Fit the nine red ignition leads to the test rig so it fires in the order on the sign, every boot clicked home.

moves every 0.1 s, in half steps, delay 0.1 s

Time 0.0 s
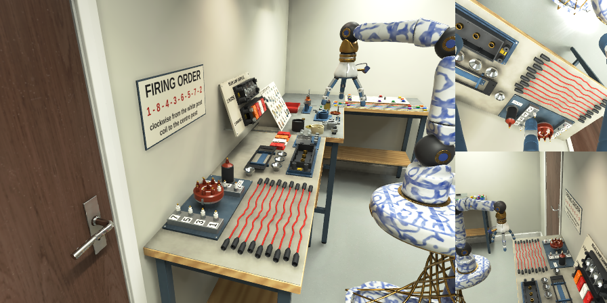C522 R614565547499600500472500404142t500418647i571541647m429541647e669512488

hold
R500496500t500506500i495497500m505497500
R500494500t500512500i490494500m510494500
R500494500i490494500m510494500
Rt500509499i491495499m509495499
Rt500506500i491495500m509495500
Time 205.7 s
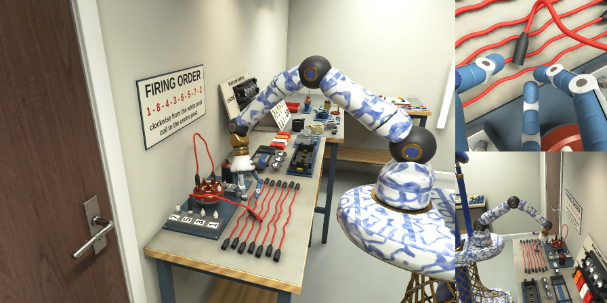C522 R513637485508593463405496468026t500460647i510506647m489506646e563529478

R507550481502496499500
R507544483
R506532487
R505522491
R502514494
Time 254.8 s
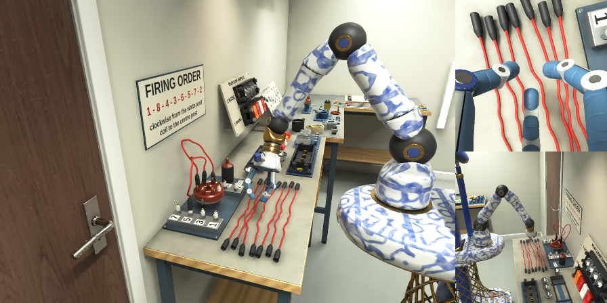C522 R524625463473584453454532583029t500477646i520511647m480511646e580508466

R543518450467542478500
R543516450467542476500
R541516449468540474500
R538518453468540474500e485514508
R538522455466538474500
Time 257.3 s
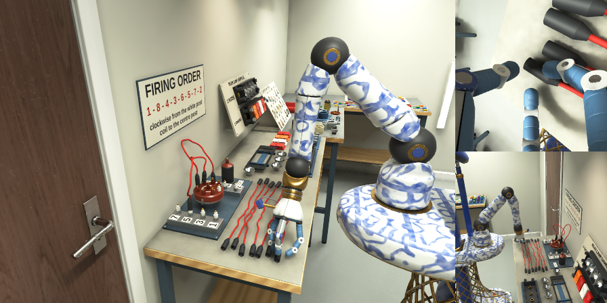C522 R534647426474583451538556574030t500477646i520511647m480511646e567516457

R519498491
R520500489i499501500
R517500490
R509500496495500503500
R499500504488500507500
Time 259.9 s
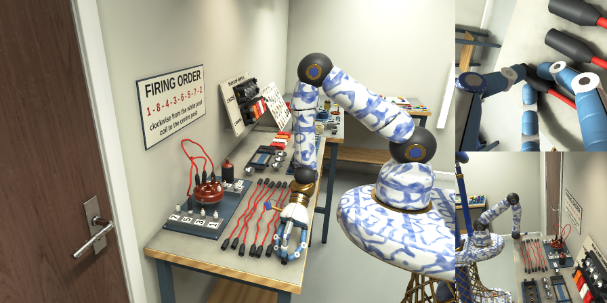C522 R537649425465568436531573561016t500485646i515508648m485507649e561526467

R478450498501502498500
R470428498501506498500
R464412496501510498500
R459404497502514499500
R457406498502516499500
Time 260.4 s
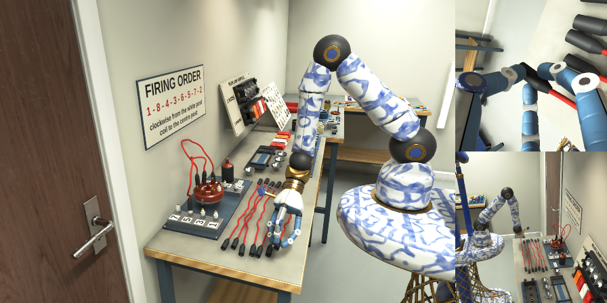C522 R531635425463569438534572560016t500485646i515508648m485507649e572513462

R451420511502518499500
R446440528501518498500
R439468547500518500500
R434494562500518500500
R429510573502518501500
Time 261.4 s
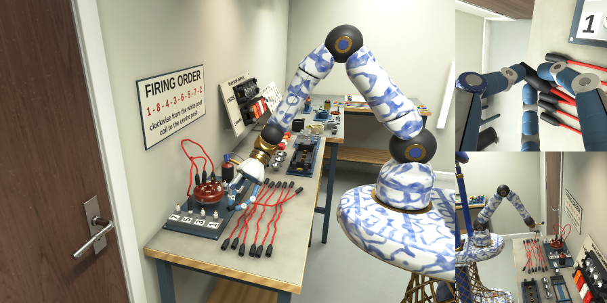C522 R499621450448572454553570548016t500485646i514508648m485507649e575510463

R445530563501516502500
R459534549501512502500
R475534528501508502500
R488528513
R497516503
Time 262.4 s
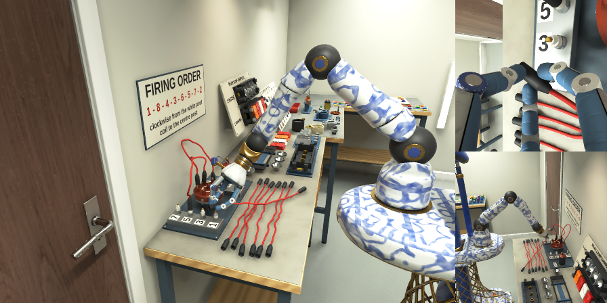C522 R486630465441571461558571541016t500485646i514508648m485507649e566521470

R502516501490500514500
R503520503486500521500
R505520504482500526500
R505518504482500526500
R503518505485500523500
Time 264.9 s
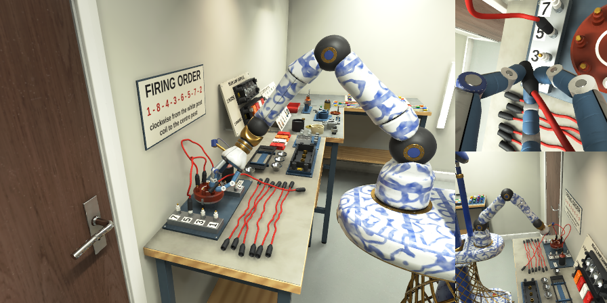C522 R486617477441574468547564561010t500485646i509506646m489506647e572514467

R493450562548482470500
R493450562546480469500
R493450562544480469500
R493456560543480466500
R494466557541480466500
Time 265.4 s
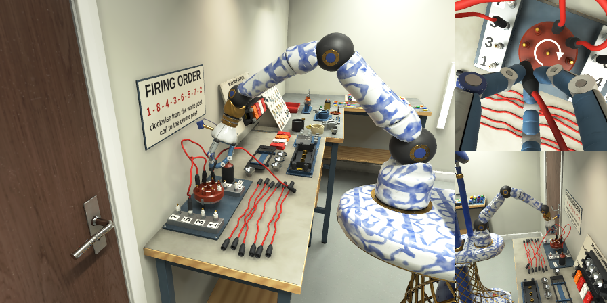C522 R485604494465594494546522586010t500485646i509506646m489506647e568514455

R495490548533482470500
R493518540526486476500
R494546527518490482500
R496564515511494491500
R498562508
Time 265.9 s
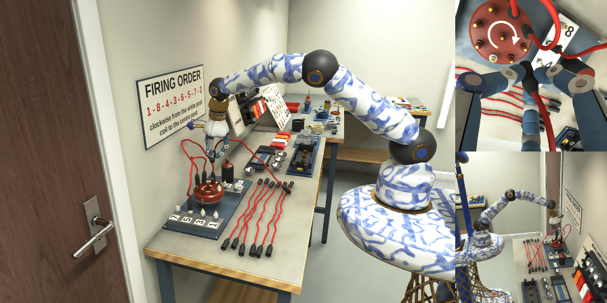C522 R484604506487598517535489593010t500485646i509506646m489506647e558525453

R499548504
R499526502
R500510500
hold
hold
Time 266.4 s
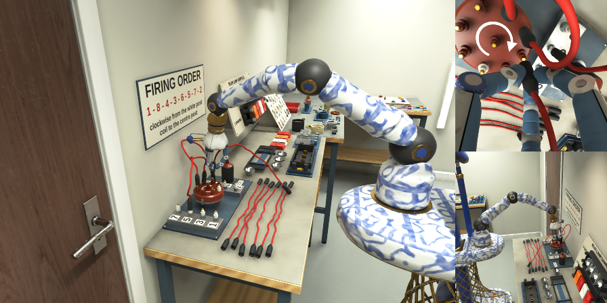C522 R483614507488597519533486593010t500485646i509506646m489506647e555529453

hold
hold
R499510502501502496500
R497520503504504493500
R496526501504502493500
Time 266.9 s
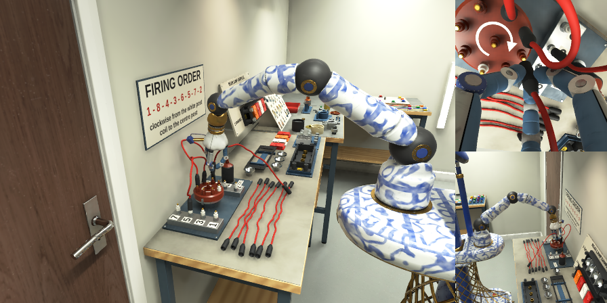C522 R484615508489598519534486593010t500485646i509506646m489506647e555530453

R498526499
R500522500495500503500
R498518499487500509500
R498514499480500513500
R496510499477500514500
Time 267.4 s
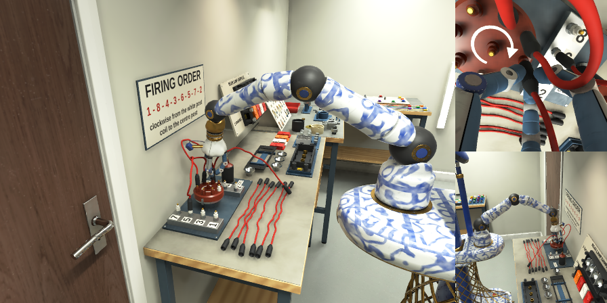C522 R483621508490598517534487593010t500485646i509506646m489506646e553533455

R495510496
R495508495493498504500
hold
hold
hold
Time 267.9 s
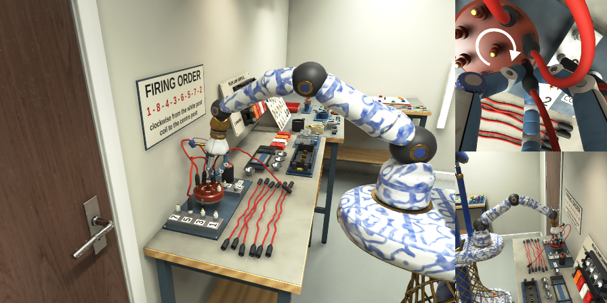C522 R483622508483598507534499594009t500485646i509506646m490507646e555532460

hold
hold
hold
R492516491
R491526489
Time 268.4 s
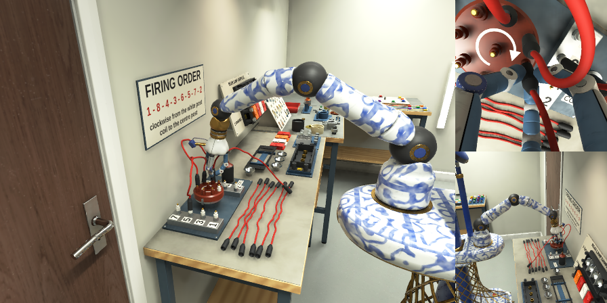C522 R483622508483598507534499594009t500485646i509506646m490507646e555532460

R493536490i465480468m534479469
R493540490
R494538492
hold
hold
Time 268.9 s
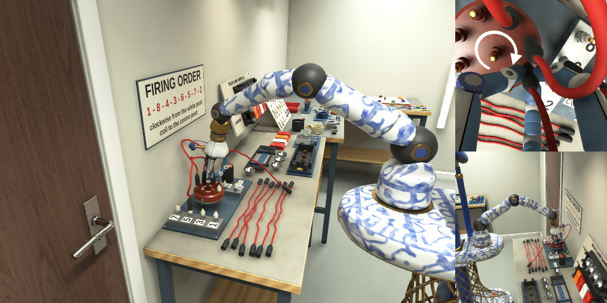C522 R483624508483598508534499594009t500485646i511505646m492508644e554533460

hold
hold
hold
hold
R493528494
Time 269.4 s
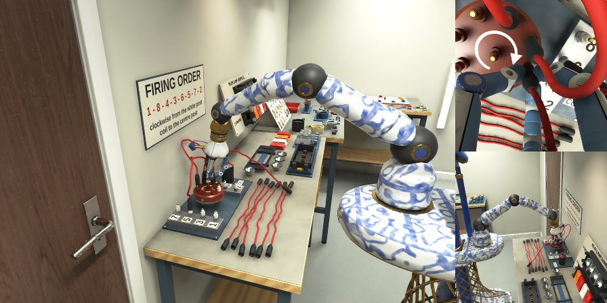C522 R483624508483598508534499594009t500485646i511505646m492508644e554533460

R495520496t500526484i467483474m528481478
R497510497t500523486i470485478m525482481
R498500499t500521488i473486481m523484484
R500492500t500520489i475487482m521485485
R500492500t500519490i476488484m520486487
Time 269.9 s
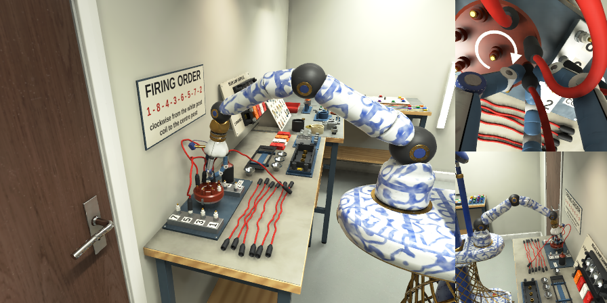C522 R483624508483598507534499594010t500484647i511504646m492507644e554533460

Rt500518490i477489485m520487487
Ri478489486m519487488
Rt500518490i479490486
Rt500513493i484492490m515490491
Rt500505498i494497497m505497497
Rt500499500i501500500m500500499
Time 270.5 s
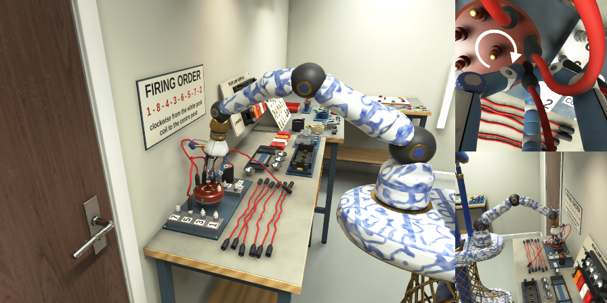C522 R483623508484598507534499594011t500484647i511505647m491507645e555532461

Rt500499500m499501500
Rt500498500i501501500m499500500
Rt500498499i502501499m499500499
Rt500495499i506504499m495502499
Ri507505500m492503500
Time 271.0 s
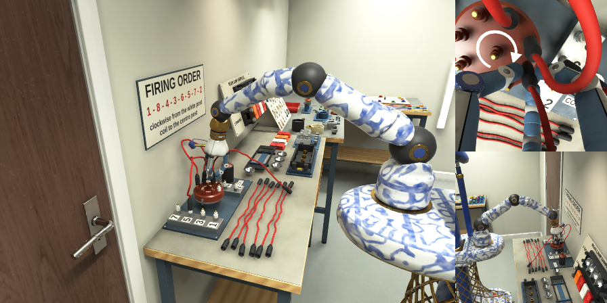C522 R482623508483598507534500594016t500481647i514506647m488509646e555532461

Rt500497500m492503501
Ri503503500m495502501
Rm498500501
hold
R502498501
R502490499
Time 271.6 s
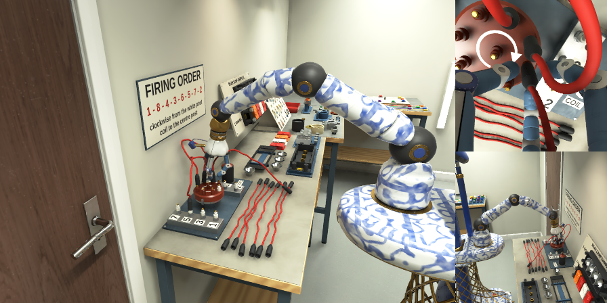C522 R483623508483598507534500594030t500477647i520511646m480512647e555532461

R503478497
R502458494
R502436494
R502414494
R500400492
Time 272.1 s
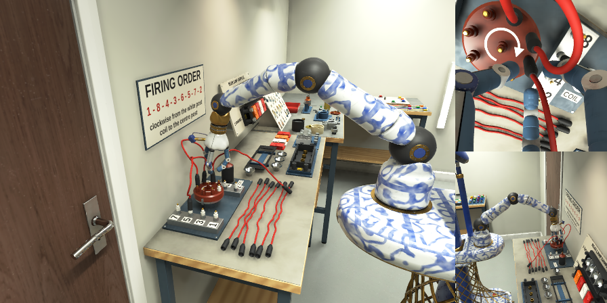C522 R483615507483598507534500594030t500477647i520511646m480511647e557528459

R495400482
R490412470
R489436457501494498500
R497462453502488494500
R516490465500474492500
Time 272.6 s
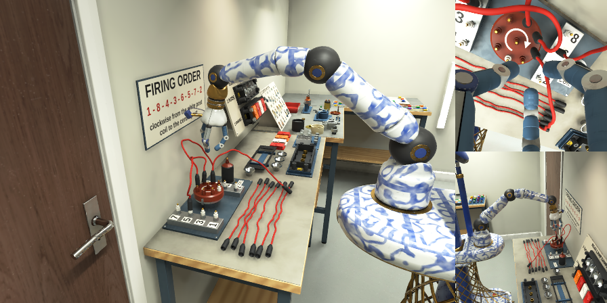C522 R482592501483598507533499594030t500477647i520511646m480511647e561521456

R539512488501462488500e511484491
R559526511502452486500
R573536523502446484500
R579540531501442484500
R580540533499442483500
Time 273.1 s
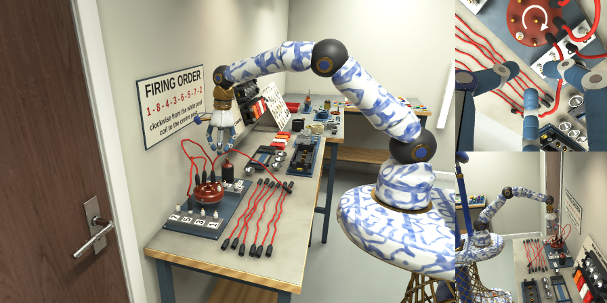C522 R493595499491600505498495600030t500477647i520511646m480511647e565517454

R579540531497442482500
R577540528497442482500
R577540530494442484500
R579540531494442484500
R580540533492442485500
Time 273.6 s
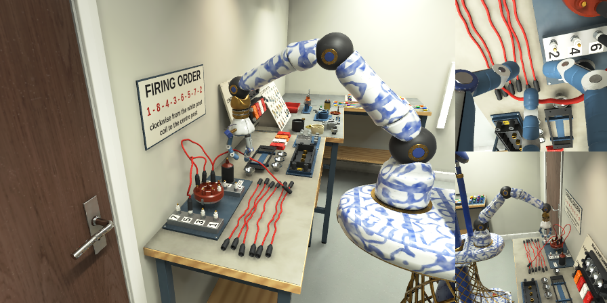C522 R514606506505600501448501586030t500477647i520511646m480511647e570513461

R579540531490444485500
R579540531488444484500
R579540531488442484500
R577540530487442486500
R573542527485444485500
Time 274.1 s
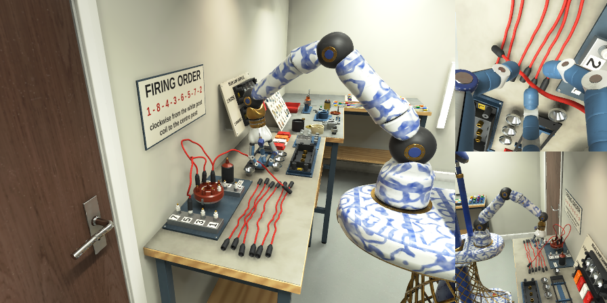C522 R534616515518598499414517548030t500477647i520511646m480511647e574513469

R562546522485452487500
R549546516486460490500
R532540511491472493500
R517528505495482496500
R506516500
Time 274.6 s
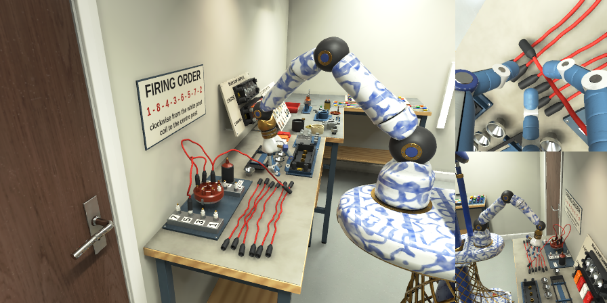C522 R549628520529596497405529508030t500477647i520511646m480511647e574517476

hold
hold
hold
R502508501501500498500
R506522500
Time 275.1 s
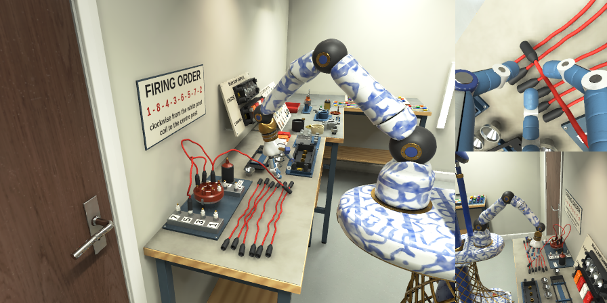C522 R550630520530595497405530505030t500477647i520511646m480511647e573518477

R510538501503500497500
R515548500
R515552498503502497500
R515546498502502499500
R511534499
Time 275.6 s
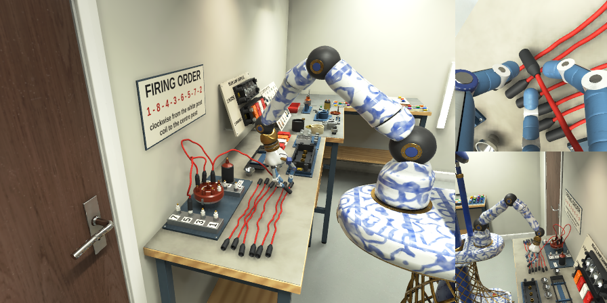C522 R553641520532595499406532506030t500477647i520511646m480511647e570523479

R508524500
R506516500
R504510499
hold
hold
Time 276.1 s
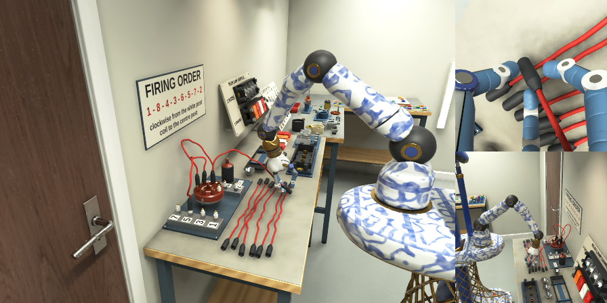C522 R555646520532595499405532506030t500477647i520511646m480511647e568525480

hold
Rt500505500i496498500m505498500
hold
Rt500505500i496498500m505497500
Rt500505500i496498500m505497500
Rt500505500i496498500m505497500
Rt500505500i496498500m505497500
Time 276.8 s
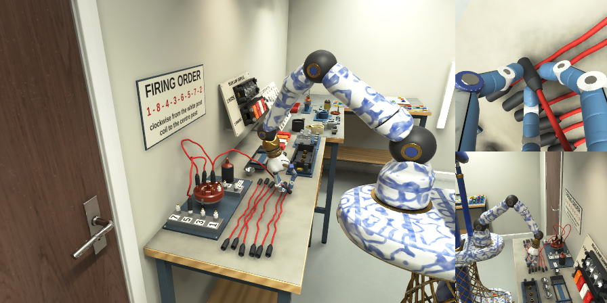C522 R555646520532595499405532506019t500483647i516509646m485509647e568525480

Rt500501500i499500500m502499499
Rt500511494i485491491m516491490
Rt500522486i472484479m528483478
Rt500529479i464480468m535479467
Rt500528481i466481470m534481469
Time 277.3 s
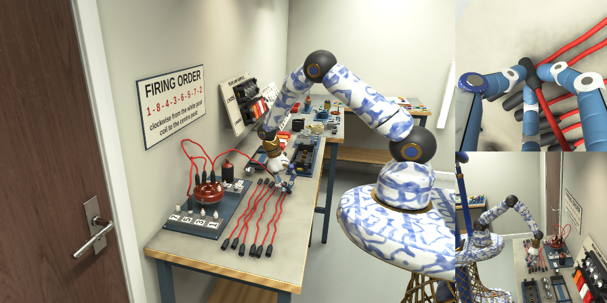C522 R555646520532595499405532506012t500487646i513507646m489506646e568525480

hold
Rt500526482i467480471
hold
hold
R500492500
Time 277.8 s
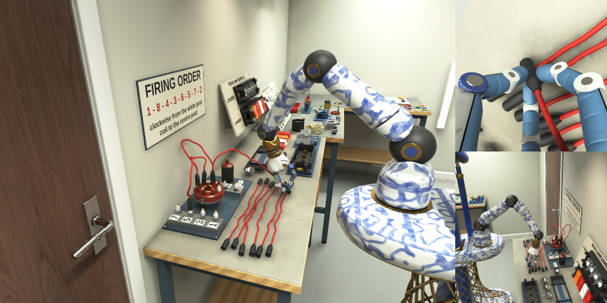C522 R555646520532595499405532506010t500488645i513507645m489506645e568525480

R498482499
R493464496502504501500
R486448492503508503500
R469438479507512506500
R451432467508516509500
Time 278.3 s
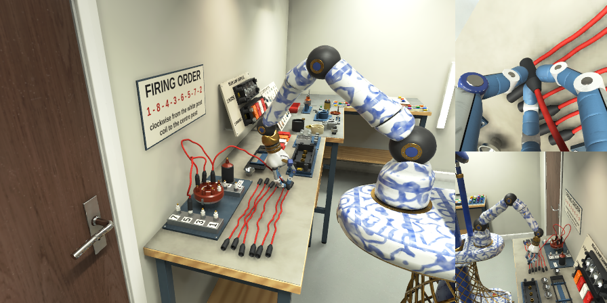C522 R553639519531595499405531509010t500488645i513507645m489506645e570521478

R433434456509518511500
R422436451509520513500
R418440445507520512500
R416440445507522512500
R416440445507522512500
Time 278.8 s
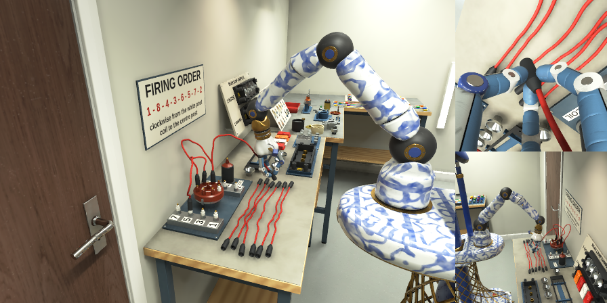C522 R536623508521598503406520526010t500488645i513507645m489506645e573513466

R416440445507522512500
R416442445507520512500m534482470
R416440445506520514500
R418440445506522514500
R418440445504522514500
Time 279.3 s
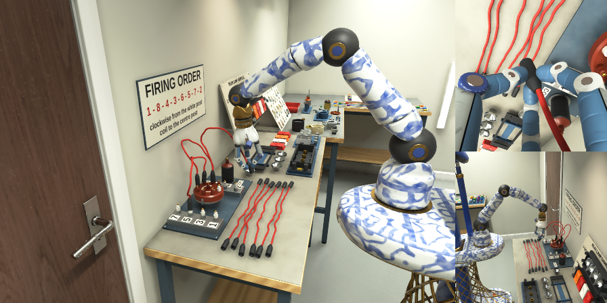C522 R514607494511599506411507545010t500488645i513507645m489506645e572511456

R416442445504522514500
R416442445504520516500
R416442445504520516500
R417442447502522515500
R415448455502522515500
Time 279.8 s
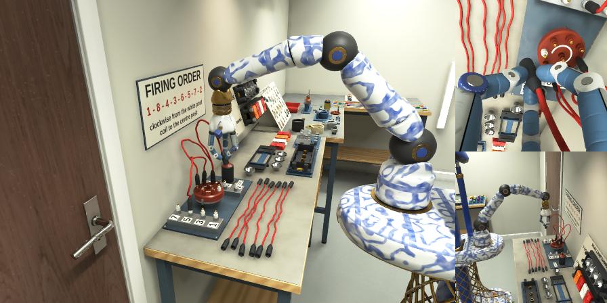C522 R492591479499600509421494561010t500488645i513507645m489506645e568514449

R412456467502522515500
R411472485501522517500
R412492504501524519500
R422522517501524519500
R436550521501524519500
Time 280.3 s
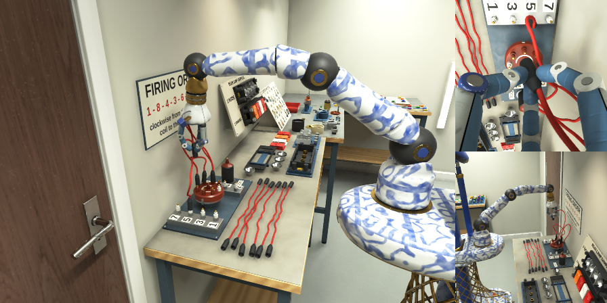C522 R470582473488599512438483576010t500488645i513507645m489506645e556527448

R453580520501524519500i466481471m535483470
R466600517499522516500
R475612514500518515500
R480614513501514513500
R484610512
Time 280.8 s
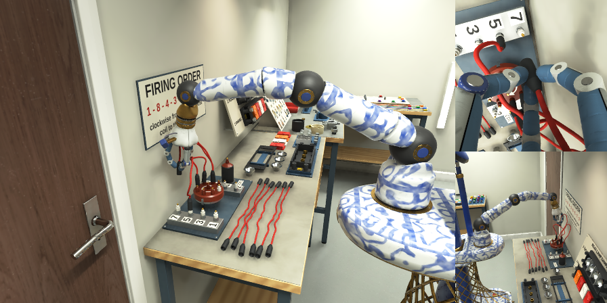C522 R457602476477596515457476587010t500488645i513508645m489507645e550537449

R488596511501504504500m534480469
R493574509
R496548505
R498524501
hold
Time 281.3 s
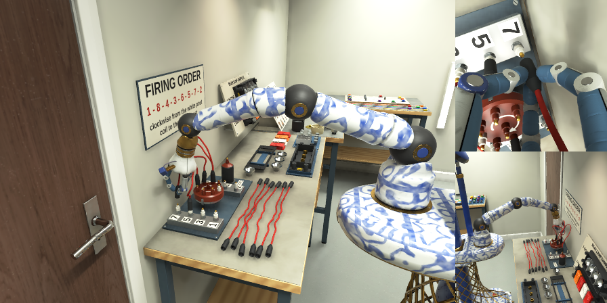C522 R454623478474595516461474589010t500488645i513508645m489506645e546545449

R500500500
hold
R501500502
R501510502499500502500
R501518502499498504500
